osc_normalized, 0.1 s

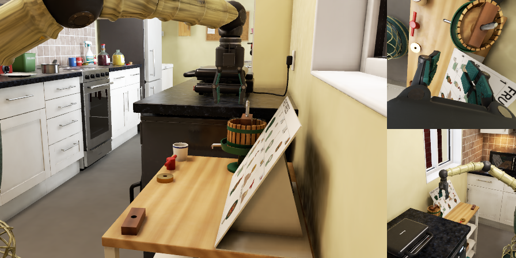R 872 83 256, 1 0 -100, 98 -18 1, 60. Camera 759 -982 400, 1 98 -22, 100 0 1

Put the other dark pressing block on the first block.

[-0.077, -0.102, -0.069, 0.000, -0.002, 0.018, -0.06]
